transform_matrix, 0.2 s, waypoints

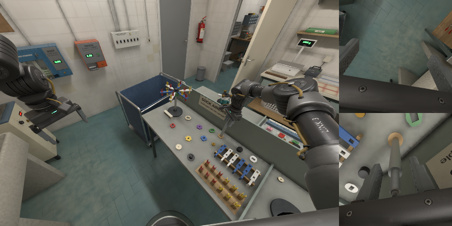R 623 -472 1028, 0 0 -100, 100 0 0, 44. L 450 353 1270, 0 0 -100, -81 59 0, 110. Base. Camera 133 -9 1623, 72 -7 -69, -10 -99 0
right matrix: 0.000 1.000 -0.003 0.623 1.000 0.000 -0.002 -0.472 -0.002 -0.003 -1.000 1.028; gripper: 0.044
left matrix: -0.590 -0.807 -0.002 0.450 -0.807 0.590 0.001 0.353 0.000 0.002 -1.000 1.270; gripper: 0.110
base: 0.000 0.000 0.000

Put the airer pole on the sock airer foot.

right matrix: -0.001 1.000 0.000 0.624 1.000 0.001 -0.002 -0.471 -0.002 0.000 -1.000 1.022
